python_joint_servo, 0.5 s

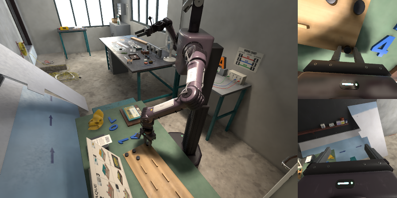R joints -12 59 61 144 -73 -9 -73, 451 -311 588, 93 23 -29, 23 -97 -2, 110. L joints 25 69 -67 91 -51 -20 -37, 338 394 23, 0 0 -100, 68 -74 0, 38. Torso joints 888. Base. Camera 334 1091 878, 0 -82 -57, -100 -2 2
right.servo_j([-0.206, 1.023, 1.060, 2.516, -1.271, -0.159, -1.274])
right.gripper.move(0.110)
left.servo_j([0.444, 1.203, -1.161, 1.589, -0.886, -0.343, -0.649])
left.gripper.move(0.038)
torso.move(0.888)
base.move(0.000, 0.000, 0.000)

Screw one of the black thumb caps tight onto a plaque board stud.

right.servo_j([-0.206, 1.022, 1.060, 2.516, -1.271, -0.159, -1.274])
left.servo_j([0.444, 1.229, -1.151, 1.622, -0.895, -0.336, -0.627])
left.gripper.move(0.014)
